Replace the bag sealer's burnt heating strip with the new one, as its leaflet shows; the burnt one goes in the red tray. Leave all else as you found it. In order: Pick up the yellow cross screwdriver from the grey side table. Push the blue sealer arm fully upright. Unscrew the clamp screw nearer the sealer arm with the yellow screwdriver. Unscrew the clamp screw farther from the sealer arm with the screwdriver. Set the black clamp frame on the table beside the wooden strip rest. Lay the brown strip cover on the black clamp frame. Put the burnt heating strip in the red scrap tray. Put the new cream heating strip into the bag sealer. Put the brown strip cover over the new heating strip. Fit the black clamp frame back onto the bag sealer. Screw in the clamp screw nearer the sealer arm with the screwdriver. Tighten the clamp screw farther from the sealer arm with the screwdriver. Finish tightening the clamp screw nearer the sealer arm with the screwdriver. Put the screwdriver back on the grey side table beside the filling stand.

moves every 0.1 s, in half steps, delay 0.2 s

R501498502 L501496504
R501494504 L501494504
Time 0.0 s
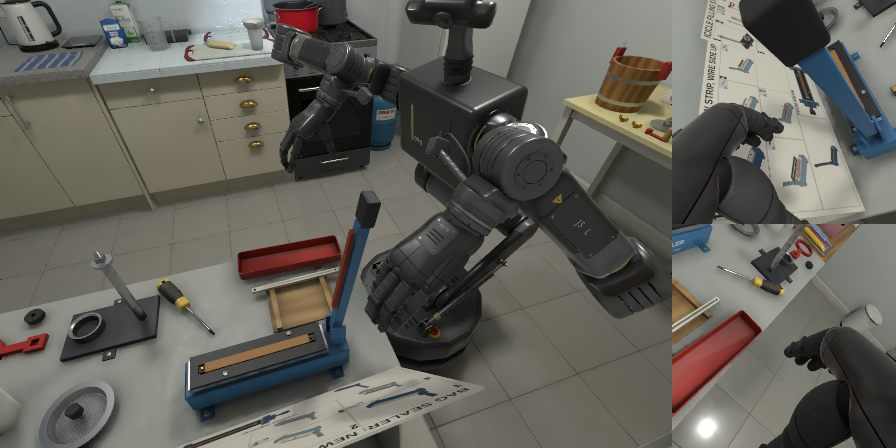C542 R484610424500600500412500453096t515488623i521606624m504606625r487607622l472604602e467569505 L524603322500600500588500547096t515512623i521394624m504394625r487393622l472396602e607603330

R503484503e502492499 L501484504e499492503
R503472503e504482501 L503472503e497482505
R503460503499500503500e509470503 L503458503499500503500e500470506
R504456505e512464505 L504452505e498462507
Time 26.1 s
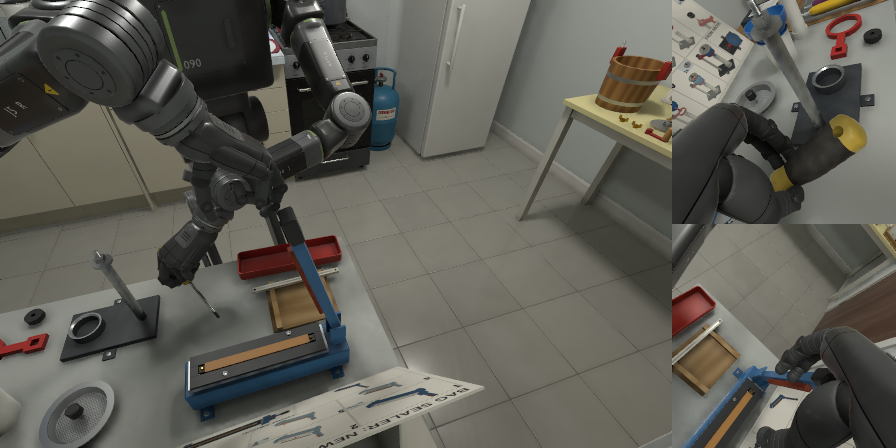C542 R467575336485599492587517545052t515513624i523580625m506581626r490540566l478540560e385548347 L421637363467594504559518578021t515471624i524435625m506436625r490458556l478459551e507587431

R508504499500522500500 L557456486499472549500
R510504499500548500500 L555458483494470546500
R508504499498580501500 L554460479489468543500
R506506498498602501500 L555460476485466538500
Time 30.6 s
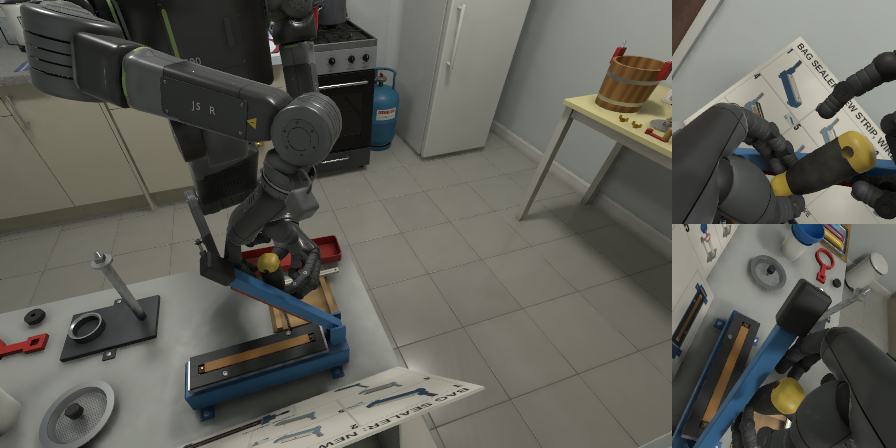C542 R475601333518598502402518487052t515513624i524580625m506581625r490540566l478540560e421534359 L477618334470518406405494529020t512477625i523444623m507442623r490457556l478459551e480617462

hold
hold
hold
hold
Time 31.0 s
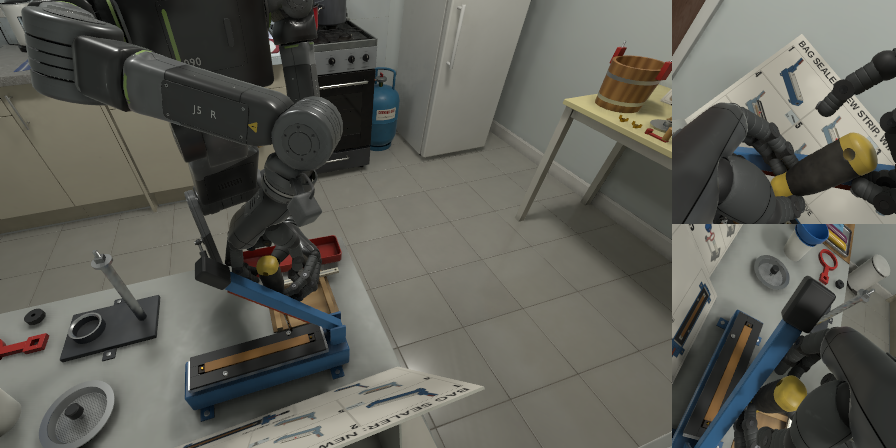C542 R475601332518598503403518486052t515513624i524580625m506581625r490540566l478540560e421534359 L476618334470518406405493529020t512478625i523445623m507442623r490457556l478459551e480617462

hold
R502502493
R503502489i500501500
hold
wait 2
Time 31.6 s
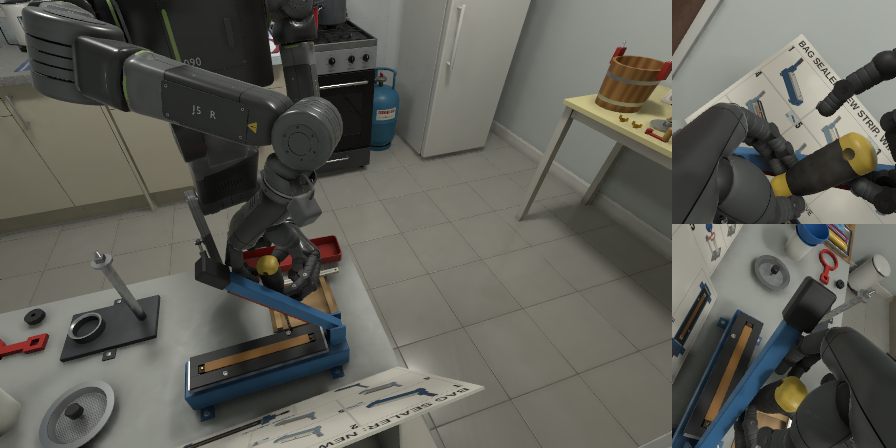C542 R475601332518598503403518486052t515513624i523580625m506581625r490540566l478540560e421534360 L476618334470518406405493529020t512478625i523444623m507442623r490457556l478459551e480617462

R503502495
R501500497
R500496500
R499490503
R497474505
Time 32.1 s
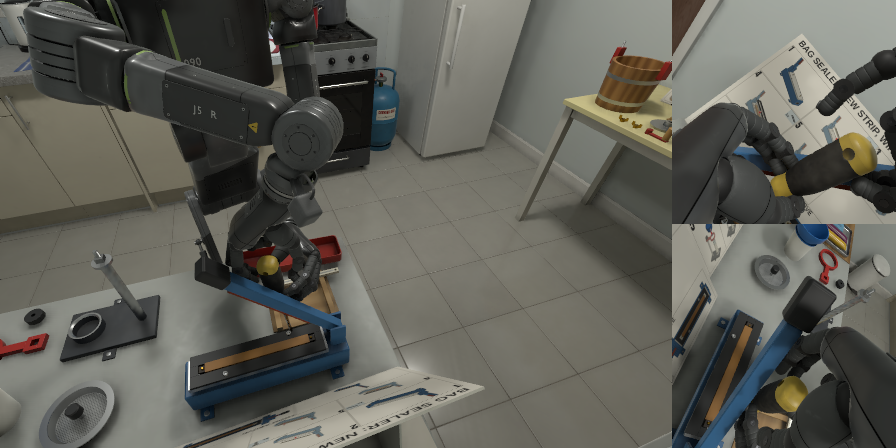C542 R475601332518598503403518486053t515513624i524580625m506581625r490540566l478540560e421534359 L476618334470518406405493529020t512478625i523445623m507442623r490457556l478459551e480617462

R498458507
R497444505
R496442501500496500500
R486446496491474492500i499500500e451448484
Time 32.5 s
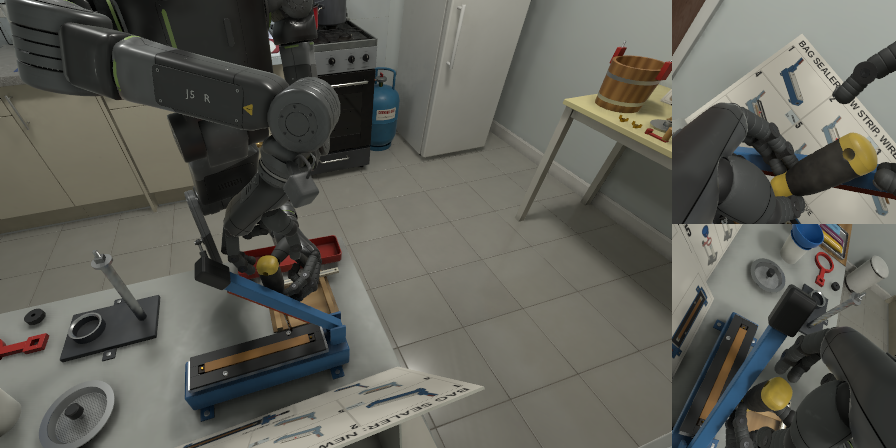C542 R475593334518598502403518486053t515513624i524580625m506581625r490540566l478540560e419530359 L476618334470518406405493529020t512478625i523445623m507442623r490457556l478459551e480617462

R478452490482448483500e416436472
R468454485476430478500
R465458484476426476500
R465464482475424474500
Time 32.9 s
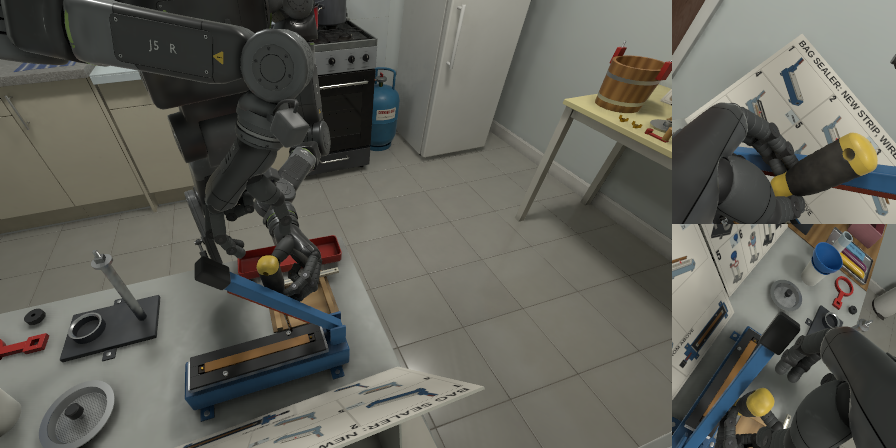C542 R471583333527596499413524456053t515513624i523580625m506581625r490540566l478540560e404519354 L476618334470518406405493529020t512478625i523445623m507442623r490457556l478459551e480617462

R464470478473424475500
R460478473473424475500e358498490
R456488468473424475500e353514498
R453500463473424475500
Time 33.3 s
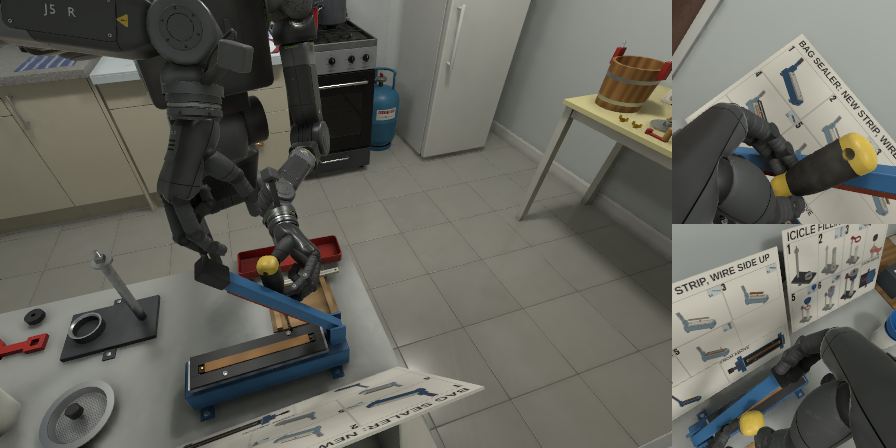C542 R464576329544590500453523415053t515513624i523580625m506581625r490540566l478540560e377515350 L476618334470518406405493529020t512478625i523445623m507442623r490457556l478459551e480617462

R449512457473424475500
R450522455473422475500
R460528458476426476500
R480534471482450483500e445536517
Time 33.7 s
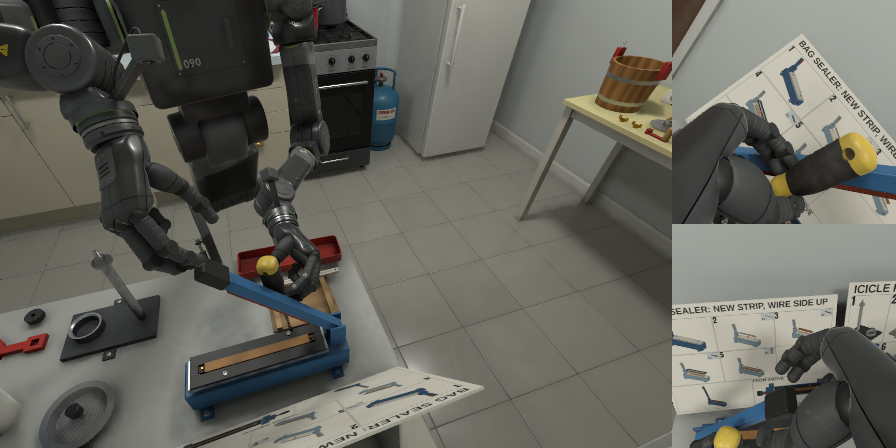C542 R453577321557581514514507401053t515513624i523580625m506581625r490540566l478540560e349525352 L476618334470518406405493529020t512478625i523445623m507442623r490457556l478459551e480617462

R505540484493476490500e488522502 L508502487
R527542498e518514490
R532542502
R528534502500502500500
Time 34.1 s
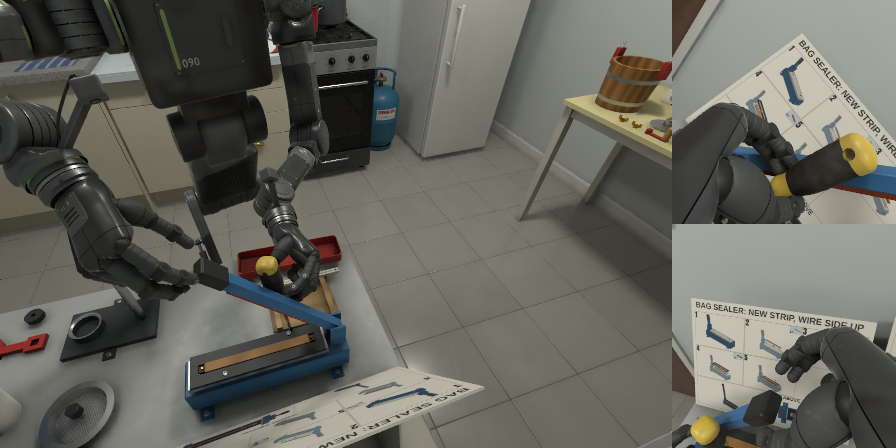C542 R454584320559578519531500405053t515513624i523580625m506581625r490540566l478540560e343530353 L476618334470518406405493529020t512478625i523445623m507442623r490457556l478459551e480617462

R519524500
R512514498
hold
hold
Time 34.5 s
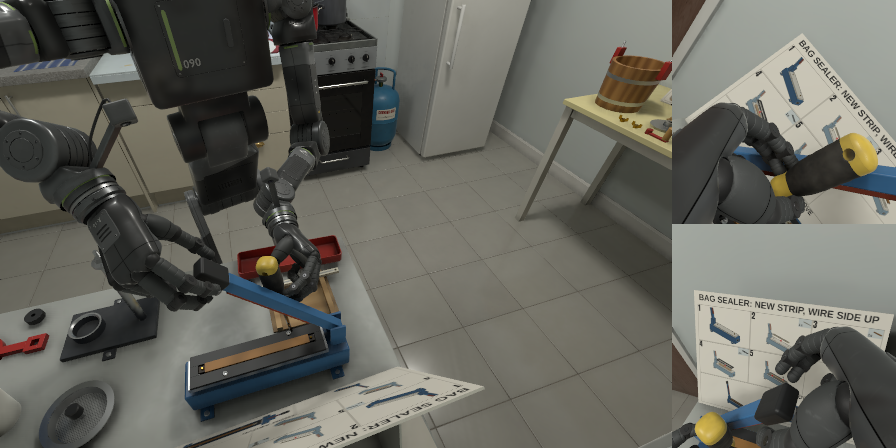C542 R457589320560578519530500405053t515513624i523580625m506581625r490540566l478540560e347533352 L476618334470518406405493529020t512478625i523445623m507442623r490457556l478459551e480617462

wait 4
R506500498
hold
hold
R503502497
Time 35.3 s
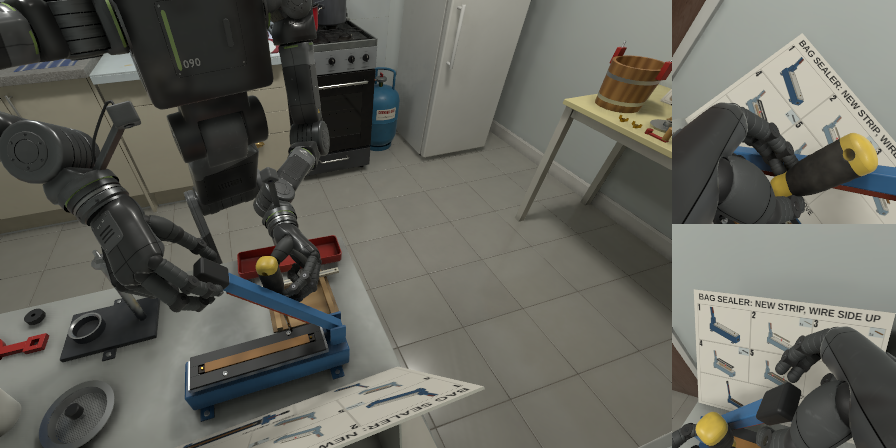C542 R457588320560578518530500405053t515513624i523580625m506581625r490540566l478540560e347533351 L476618334470518406405493529020t512478625i523445623m507442623r490457556l478459551e480617462

hold
Rt500505500i500495500m500495500
hold
Rt500505500i500495500m500495500
Rt500504500i500495500m500495500
Rt500504500i500495500m500495500
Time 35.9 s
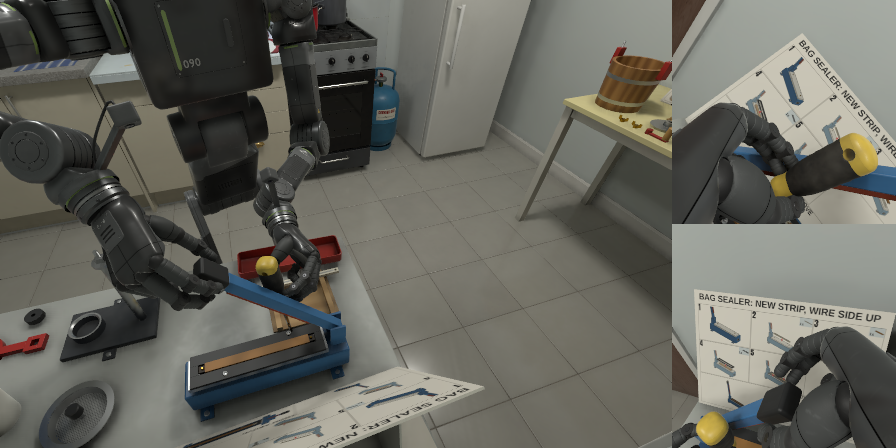C542 R457589320560578518530500405042t515518625i523575625m506575625r490540566l478540560e347533351 L476618334470518406405493529020t512478625i523445623m507442623r490457556l478459551e480617462

Rt500504500i500495500m500495500
Rt500504500i500495500m500495500 L508500491
Rt500505500i500495500m500495500 L505496496
R503500497501500502500t499500500i500495500m500495500 L504492505
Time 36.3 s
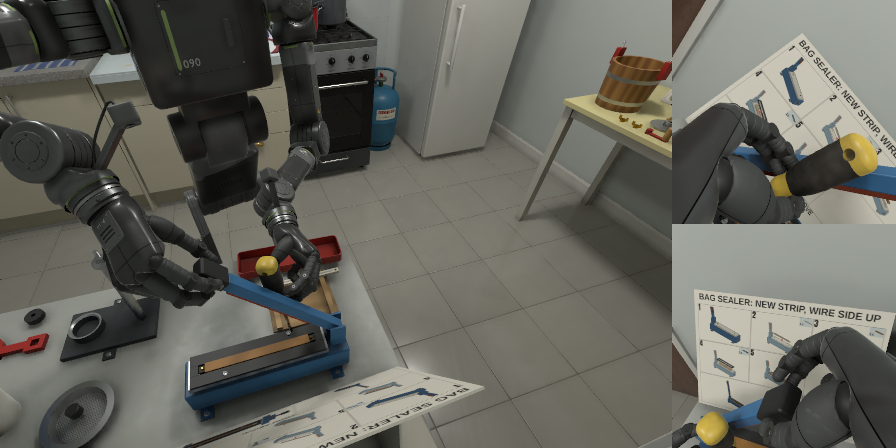C542 R457589320560578519530500405032t515522625i523569625m506569625r490540566l478540560e347533351 L476618334470518406405493529020t512478625i523444623m507442623r490457556l478459551e480617462

Ri500495500m500495500 L500488513
R506496500t500500499i500495500m500495500 L497484518t505480495m499506497
R512492505497500505500i500495500m500495500 L496486520t503483495i498508497m499508496
R522482510497500509500i500495500m501500500 L497488516
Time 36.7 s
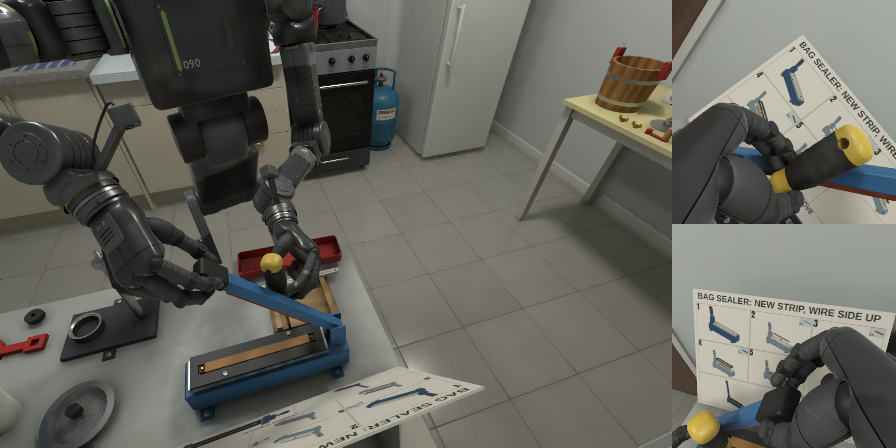C542 R458589320559579519530500405030t515519625i523563626m506563625r490540566l478540560e347533351 L476617336470519406405493529020t514473625i524438625m507437625r490457556l478459551e481618464

R536472514495500516500i500494500m500501500
R550464518492500521500i500495500 L499496504
R564460522490500528500i500494500e586444487 L501498504
R572458523491500530500i500494500
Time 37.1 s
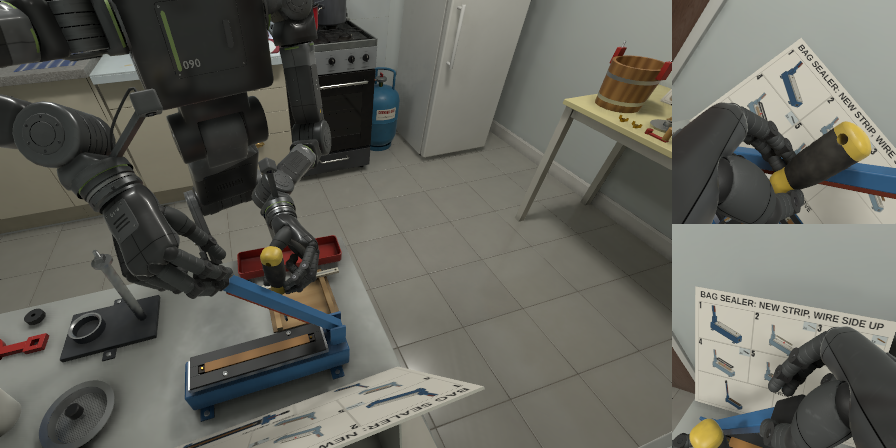C542 R463585321551584516530500405025t515521624i523557626m506564626r490540566l478540560e355528349 L475616338470518406405493529020t513473624i523439625m506438624r490457556l478459551e481618466

R580458527490500535500t500502500i500498499m500499499
R582464529489500537500t500509499i499497498m500495498r500500499l501500499
R587468531489500537500t500503501i500498500m500497500r500500499l501500500 Lt501484496i499509497
R589474531488500535500t500505501m500496501r500500499e639462529
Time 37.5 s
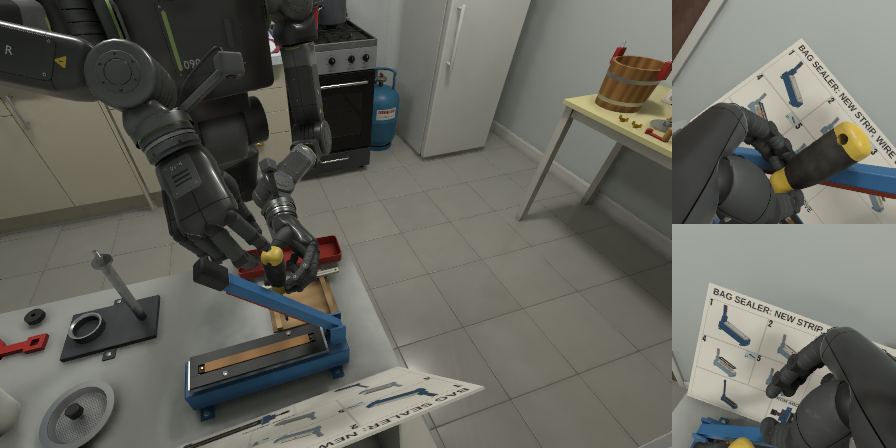C542 R480577327527596509530500405016t515526624i523552624m506561624r490540566l479540559e378517349 L475616338470518406405493530020t513473624i523439625m506438624r490457556l478459551e481618466

R589480529487500533500t500504501m500497501r500500501e639472540
R584486528489500533500t500507500m500495500e632486546
R578492528491500530500t500507500m500494500e625502551
R569496525491500526500t500507500m500495500
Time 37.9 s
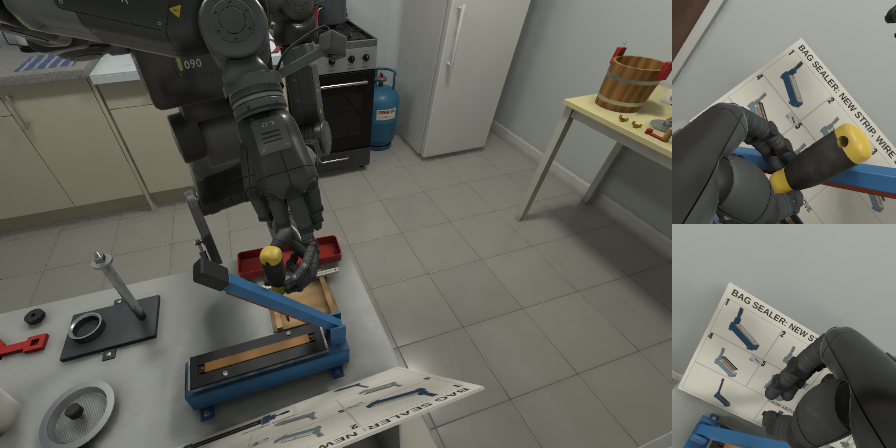C542 R496574332504600502530501405007t515531625i523550626m506556625r490540566l479540559e405511357 L475616338470518406405493530020t512474624i523439625m506438625r490457556l478459551e481618466

R559500521491500524500t500506500m500495500
R549500516491500519500t500506500e578532542
R538502513494500514500t500506500e561532535
R526502511497500509500t500504499r500500499e544528526
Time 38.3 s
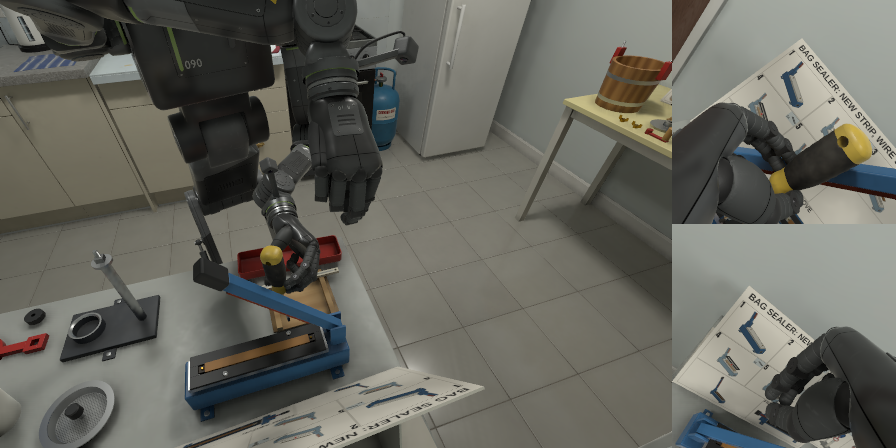C542 R506574335490599497530500405000t515538625i523550626m506551626r490540567l479540560e425515367 L476616338470518406405493530020t512474624i523439625m506438625r490457556l478459551e481618466

R518500509496500508500t500509497i499496498m500496498r500500498l500500499e532522521
R511498507497500505500t501512495i498494497m499494497r500500497l500500497e521518514
R503500503t501514495i498493497m499493496r500500497
Rt500504499i500498499m500498499r500500497l501500497
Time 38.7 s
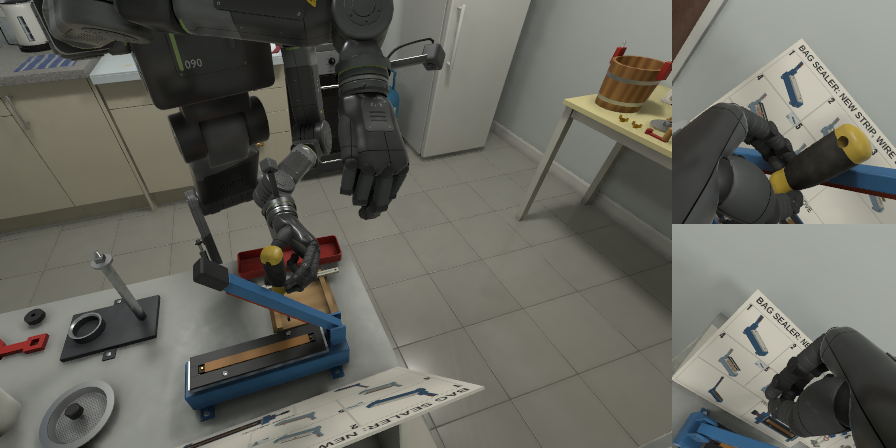C542 R511575337483598495530500405000t515542624i523550625m506550625r490540565l479540558e432520371 L476616338470518406405493530020t512474624i523439625m506438624r490457556l478459551e481618466

Rt500502499m500499499r500500497l501500498 Lt501485497i499510497m499509496
Rr500500497l500500498
Rr500501498l500501498
Ri499498500l500501499
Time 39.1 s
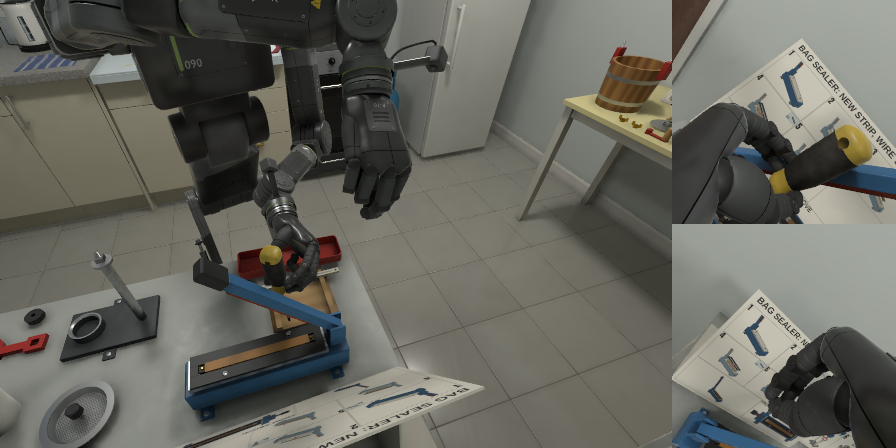C542 R511575337483598495530500405000t515541624i524550625m506550625r490540561l479540555e432520371 L476616338470518406405493530020t511475625i523440625m506439624r490457556l478459551e481618466

R497496503m500499500
R495494506l500500501 L496498501t503483496m500508496
R493494504
R495496504
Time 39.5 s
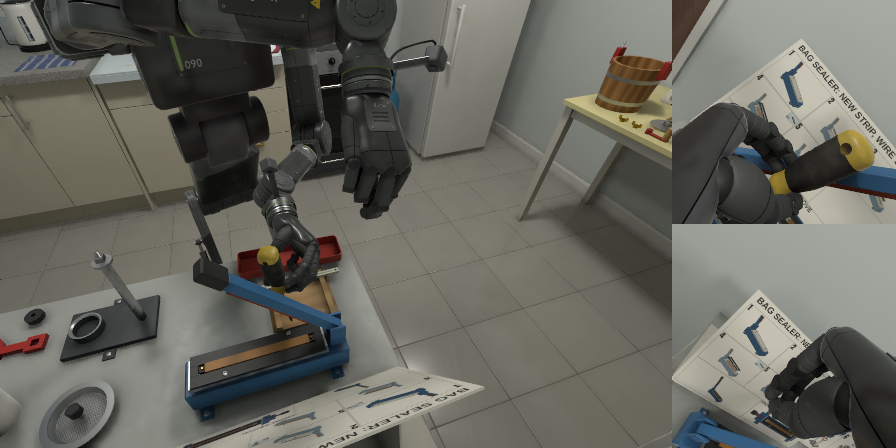C542 R511574337483598495530500405000t515541624i523550626m506550625r490541560l479541554e432520371 L476616338470518406405493530020t511475625i523441624m506439624r490457556l478459551e481618466

hold
hold
R475490495502500493500
R448480487505500482500e419490437
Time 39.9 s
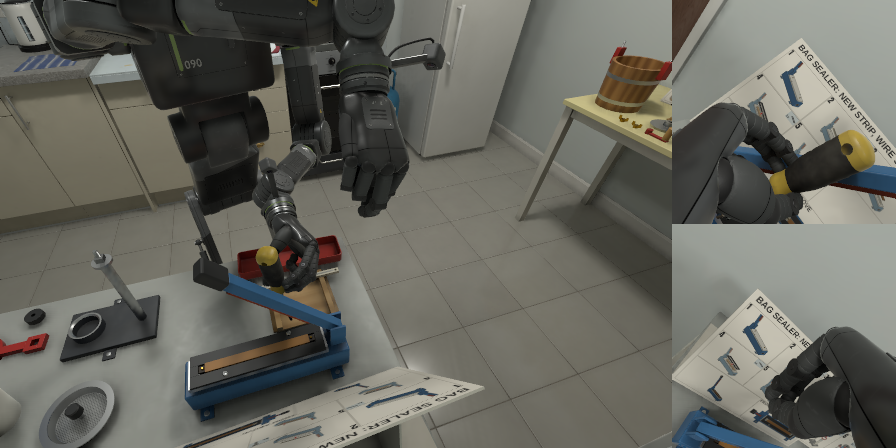C542 R510574337483598495530500405000t515541624i523550626m506550625r490541560l478541555e431519371 L475616338470518406405493530020t511475625i523441624m506439624r490457556l478459551e481618466

R411468471509500468500e365486411
R388464464513500460500e329490411
R372470461515500455500e306498425
R372482465515500455500e307518446
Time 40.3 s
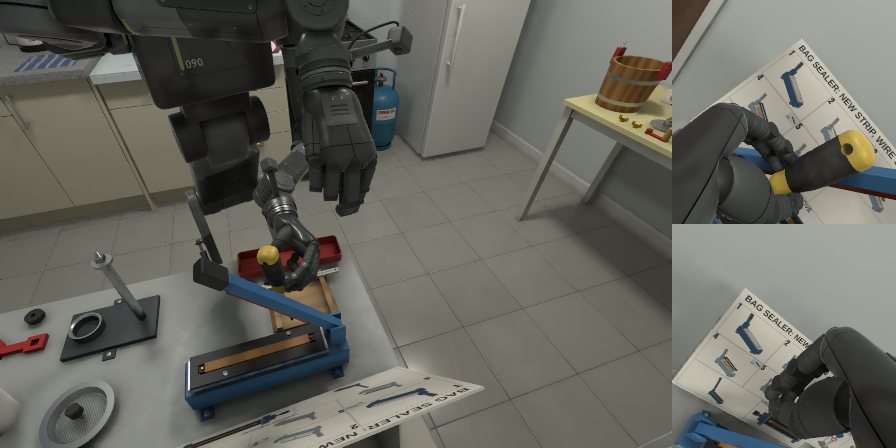C542 R494569332506600501530499405000t515541624i523550626m506550625r490541560l478541555e408516356 L475616338470518407405493530020t511475625i523441624m506439624r490457556l478459551e481618466

R372498467515500455500e307536467
R376510466514500458500e317550486
R385522469514500464500e334556504
R397532472511500469500e359556517 Lt504482495i499508496
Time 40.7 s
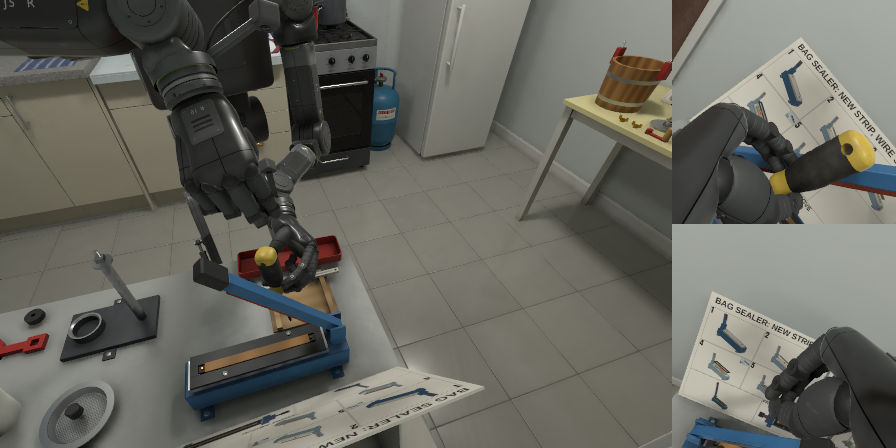C542 R470569324535593510530499405000t515541624i523550626m506550625r490541560l478541555e370522348 L475616338470518407405493530020t511475625i523441624m506439624r490457556l478459551e481618466

R409542476509500474500e384548526
R415548477507500477500
R416552478507500477500
R422550479506500479500
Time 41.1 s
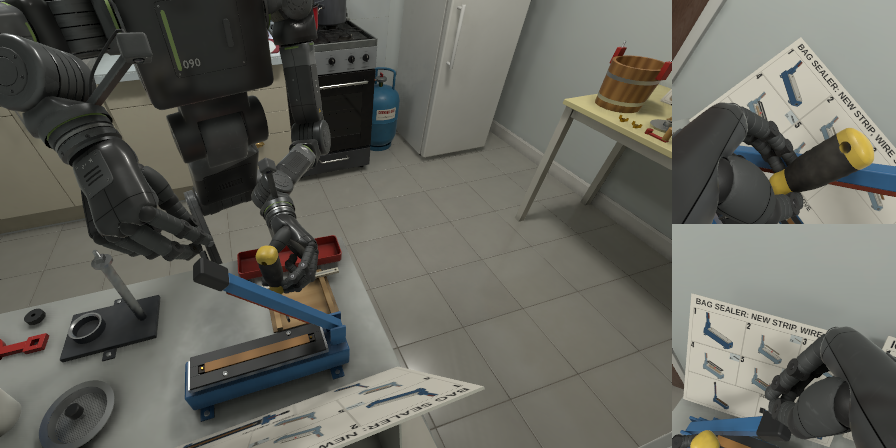C542 R454576319550585515530500405000t515541624i523550626m506550625r490541560l478541555e345533352 L475616338470518407405493530020t512475625i523441624m506439624r490457556l478459551e481618466

R452552488505500484500
R489552499503500489500
R519548509
R531540511
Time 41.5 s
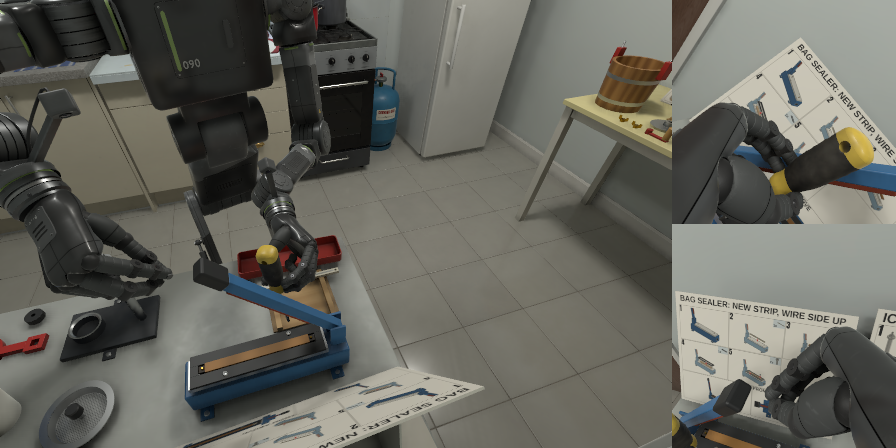C542 R444588316560578519530500405000t515541624i523550626m506550625r490541560l478541555e334540357 L475616338470518407405493530020t512475625i523441624m506439624r490457556l478459551e481618466

R531528511
R524520509500500500500
R521506508
R522492510
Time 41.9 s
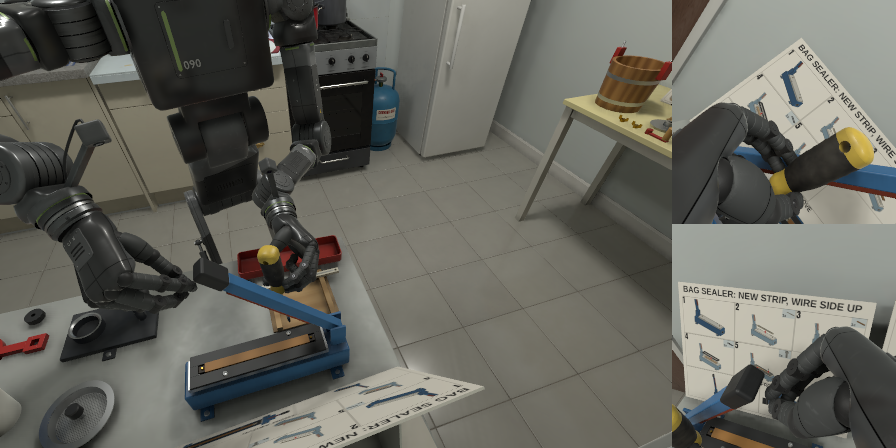C542 R450594318560578519530500405000t515541624i523550626m506550625r490541560l478541555e338543355 L475616338470518407405493530020t512475625i523441624m506439624r490457556l478459551e481618466

R522482510499500504500e518484490
R522478510497500509500e522482489
R527472512495500512500e531482486
R533470513495500516500e536480482
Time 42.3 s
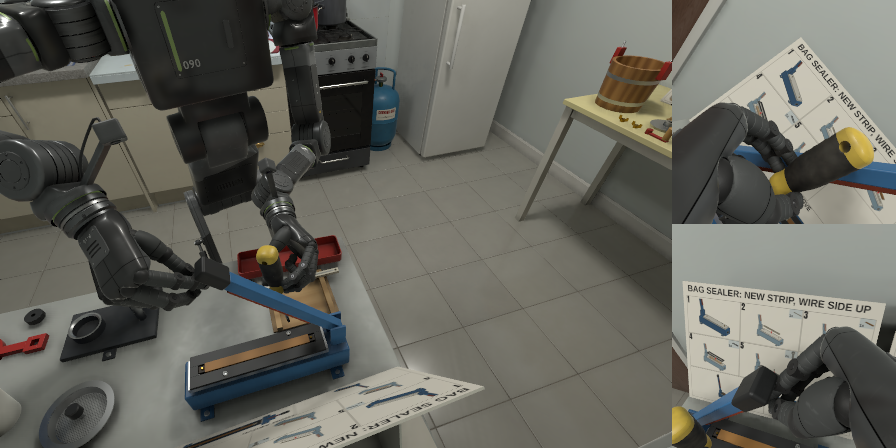C542 R453591319557580518530500405000t515541624i523550626m506550625r490541560l478541555e342541353 L475616338470518407405493530020t512475625i523441624m506439624r490457556l478459551e481618466

R545462515494500521500e552472479
R554458519493500525500e566464477
R564454524490500528500e587456477 Le499502498
R573454525489498533500e607448481
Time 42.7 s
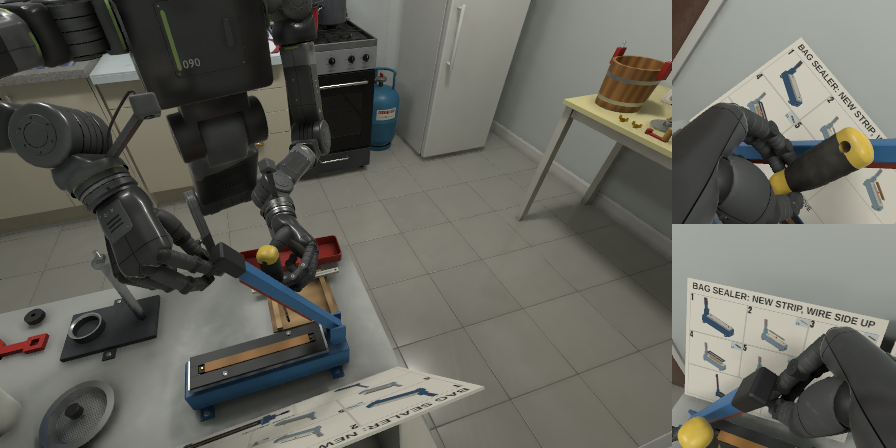C542 R460586321547587515530500405000t515541624i523550625m506550625r490541560l478541555e353536349 L475616338470518406405493530020t512475625i523441624m506439624r490457556l478459551e481618466

R580458527488500535500e624448488
R587456529489500537500e634446498
R589464531489500537500e637452509
R592468532489500537500e643458522
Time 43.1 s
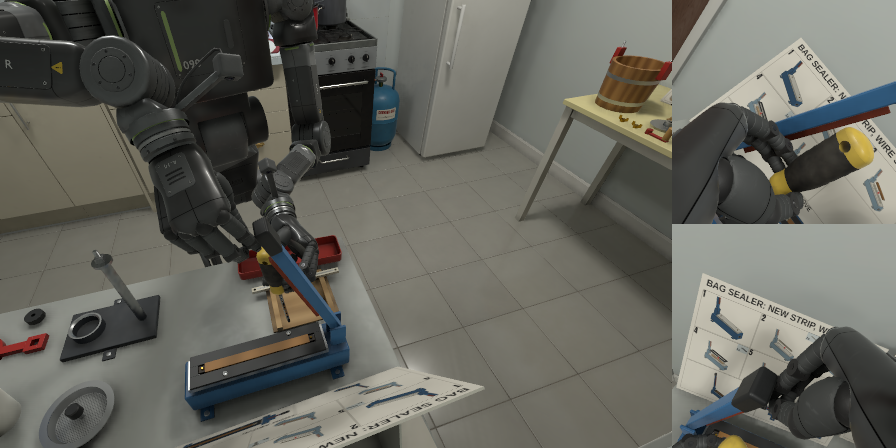C542 R477577326523597507530500405000t515541624i523550625m506550625r490541560l478541555e375526347 L475616338470518406405493530020t512475625i523441624m506439624r490457556l478459551e481618466

R587476531488500535500e641466533
R582484529489500533500e631478543
R573490525490500528500e615490545
R564492522491500524500e599496546
